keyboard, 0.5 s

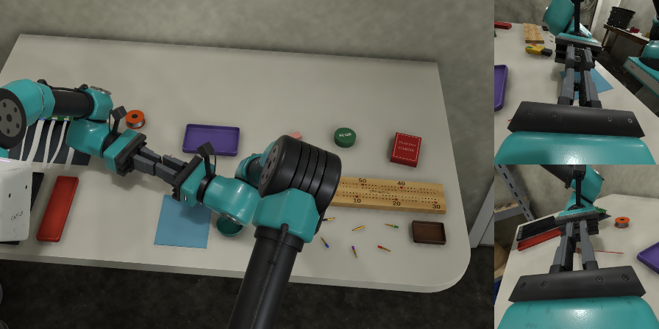R -154 1103 990, -87 -5 49, 49 -1 87, 17. L -181 1113 1006, 87 -1 -49, -49 0 -87, 12. Camera 1196, 2 74 67, 100 -3 0

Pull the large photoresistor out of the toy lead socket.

R> a1 w1 x17 L> x12
